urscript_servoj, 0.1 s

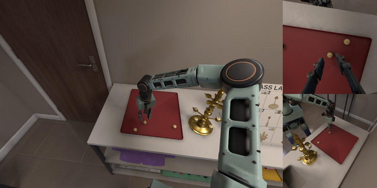R joints 4 63 63 102 -65 61 46, 419 314 77, 0 0 -100, -62 78 0, 40. Torso joints 407. Camera -4 166 727, 66 27 -70, 38 -93 0
servoj([0.0712, 1.0919, 1.1033, 1.7757, -1.1356, 1.0686, 0.8006])
rq_move(180)
set_torso([0.407])

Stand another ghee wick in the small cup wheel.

servoj([0.0714, 1.0935, 1.0998, 1.7785, -1.1400, 1.0615, 0.8023])
